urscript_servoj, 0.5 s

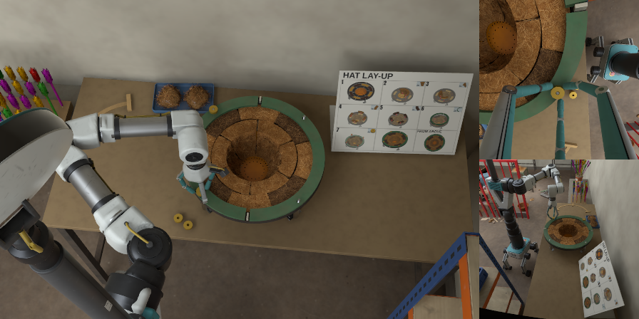R joints 103 24 88 131 -95 -83 141, 43 -512 139, 1 0 -100, 45 89 0, 31, tips 0 -22 198, 16 6 198, -21 16 200. Torso joints 310. Base. Camera -336 156 1748, 17 -44 -88, -95 -31 -2
servoj([1.7967, 0.4246, 1.5385, 2.2859, -1.6508, -1.4560, 2.4692])
rq_move(209)
set_thumb([0.000, -0.022, 0.198])
set_index([0.016, 0.006, 0.198])
set_middle([-0.021, 0.016, 0.200])
set_torso([0.310])
set_base([0.000, 0.000, 0.0000])

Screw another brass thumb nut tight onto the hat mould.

servoj([1.7979, 0.4247, 1.5353, 2.2854, -1.6527, -1.4569, 2.4682])
rq_move(191)
set_thumb([0.000, -0.028, 0.199])
set_index([0.025, 0.014, 0.200])
set_middle([-0.024, 0.015, 0.200])
set_base([0.000, 0.000, -0.0003])
